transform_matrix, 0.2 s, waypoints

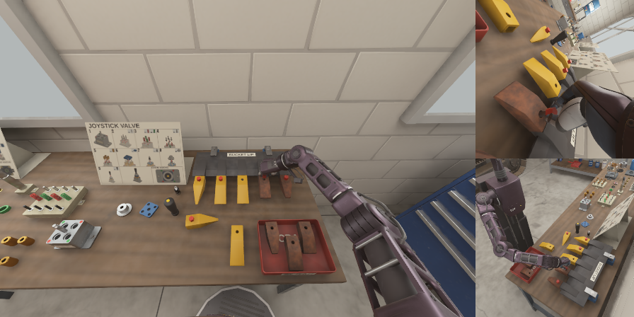R 584 8 100, 33 9 -94, -26 97 0, 2, tips 14 32 103, 13 53 105, 5 38 53, -8 35 47, -18 35 43. Base. Camera 133 18 650, 68 17 -71, 25 -97 0
matrix: -0.908 -0.256 0.332 0.584 -0.239 0.967 0.090 0.008 -0.344 0.003 -0.939 0.100; gripper: 0.002; thumb: 0.014 0.032 0.103; index: 0.013 0.053 0.105; middle: 0.005 0.038 0.053; ring: -0.008 0.035 0.047; little: -0.018 0.035 0.043
base: 0.000 0.000 0.000

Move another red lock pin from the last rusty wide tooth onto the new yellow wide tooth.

matrix: -0.908 -0.256 0.332 0.583 -0.240 0.967 0.090 0.009 -0.344 0.002 -0.939 0.104; gripper: 0.000; thumb: 0.020 0.071 0.075; index: 0.024 0.008 0.071
